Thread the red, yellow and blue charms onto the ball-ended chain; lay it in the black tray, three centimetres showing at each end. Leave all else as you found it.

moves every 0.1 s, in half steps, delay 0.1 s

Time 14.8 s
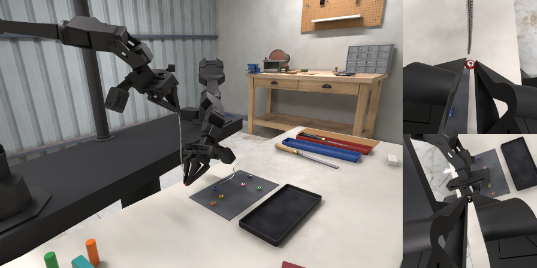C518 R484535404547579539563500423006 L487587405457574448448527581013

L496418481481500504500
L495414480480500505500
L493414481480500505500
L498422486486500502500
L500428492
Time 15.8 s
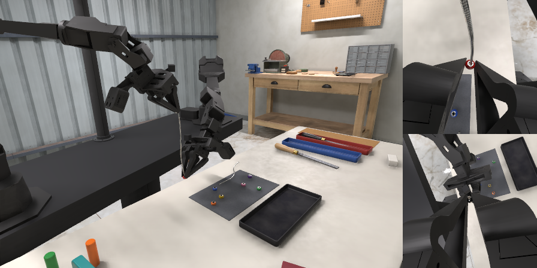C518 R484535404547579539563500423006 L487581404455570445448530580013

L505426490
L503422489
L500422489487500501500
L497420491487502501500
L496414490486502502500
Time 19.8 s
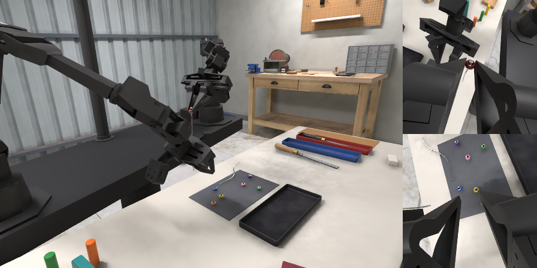C518 R504577398549579537560500420026 L493538415457567440420502559013

R543534517
R532510514
hold
hold
hold
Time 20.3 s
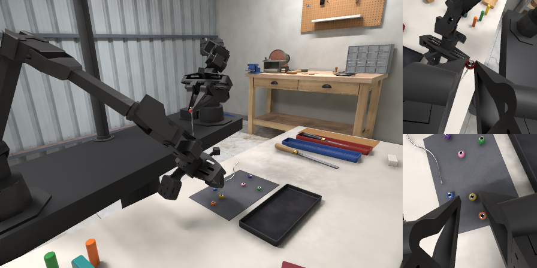C518 R509586400549579536559500419026 L493538415457567440420502559013

hold
hold
hold
hold
hold
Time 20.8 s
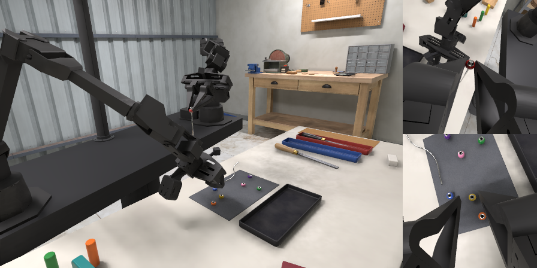C518 R509586400549579536559500419026 L493538415457567440420502559013

hold
hold
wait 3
R515486508 L504456502
R520494509 L500462500492500500500
R521508511500498494500
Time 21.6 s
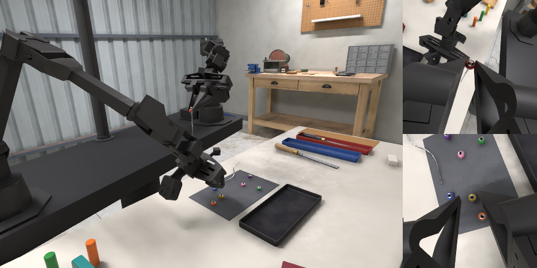C518 R509586400549579536559500419026 L493538415457567440419502559013

R522518512
R521522511
R520520509
R517512506502500496500
R515502505
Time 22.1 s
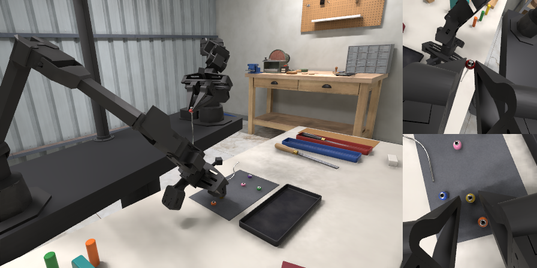C518 R510594400549579536560500420026 L493538415457567440419502559013

R515492505
hold
hold
hold
R516484502497500494474
hold
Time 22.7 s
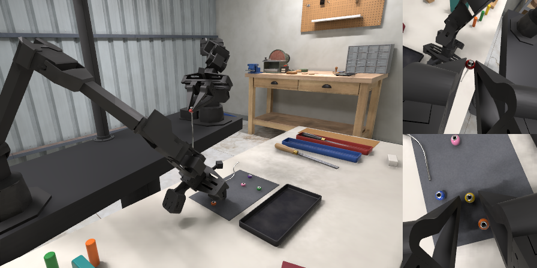C518 R510596400549579537559501420026 L493538415457567440419502559013

hold
hold
R513484505502500496500
hold
L500462500
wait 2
R511462503502500493500
R508444503500500492500
R494434511503496489500
R474428522506492486500
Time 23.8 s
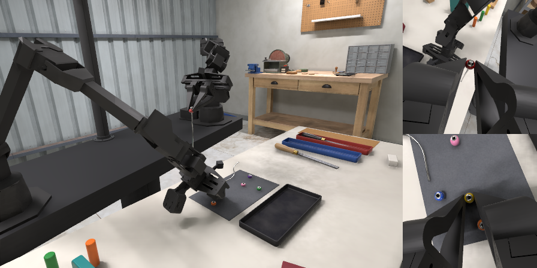C518 R510595400549580536559500420013 L493538415457567440419502559013

R444438534510488482500
R420454540513484479500
R414462546516486479500
R421468544516488479500
R445466541515494483500
